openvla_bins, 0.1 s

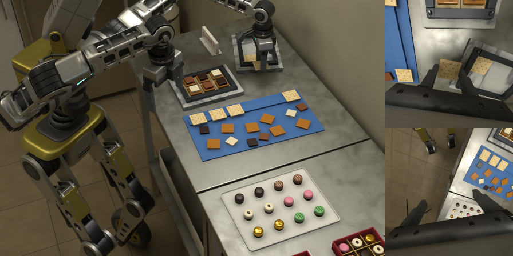R -72 -89 1569, 4 72 69, 59 -58 57, 110. L 243 -232 2051, 4 73 68, -14 -67 73, 49. Base. Camera 1329, -4 -72 -69

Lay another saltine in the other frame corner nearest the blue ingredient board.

128 128 128 128 128 128 255 132 116 140 128 131 130 106 128 128 128
